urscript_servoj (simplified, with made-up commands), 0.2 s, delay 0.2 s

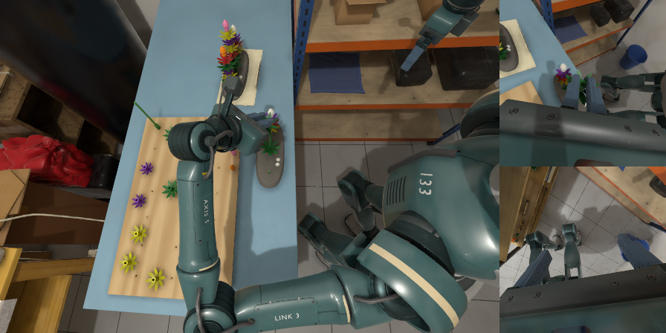R joints -8 121 35 125 -51 91 -133, 307 -282 200, 0 0 -100, 0 -100 0, 110. L joints 90 60 -63 103 -51 77 -38, 436 156 234, 4 -77 -64, -100 -6 0, 12. Torso joints 230. Base. Camera 234 335 681, 30 -17 -94, -68 -73 -9
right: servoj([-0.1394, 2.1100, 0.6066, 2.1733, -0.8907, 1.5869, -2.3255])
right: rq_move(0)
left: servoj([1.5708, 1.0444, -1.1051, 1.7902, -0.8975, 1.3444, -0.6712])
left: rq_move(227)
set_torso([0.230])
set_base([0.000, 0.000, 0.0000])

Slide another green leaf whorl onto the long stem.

left: servoj([1.5555, 1.0195, -1.1163, 1.8194, -0.9277, 1.2979, -0.6438])
left: rq_move(255)
set_base([0.000, 0.000, 0.0004])
